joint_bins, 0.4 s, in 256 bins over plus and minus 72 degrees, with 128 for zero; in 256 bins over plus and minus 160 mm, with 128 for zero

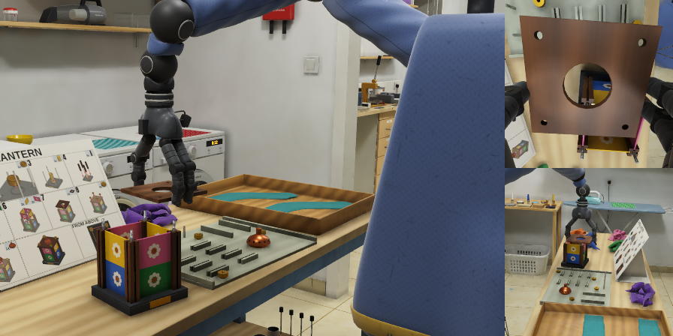R joints 121 16 -112 108 -69 24 8, 688 36 205, 0 0 -100, -99 13 0, 126, tips 0 -77 177, 15 72 178, -15 71 178. Torso joints 627. Camera -242 975 506, 58 -79 -19, -80 -59 2

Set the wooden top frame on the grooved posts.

128 115 135 123 126 132 139 186 128 128 128 128 128 128 128 128 128 129
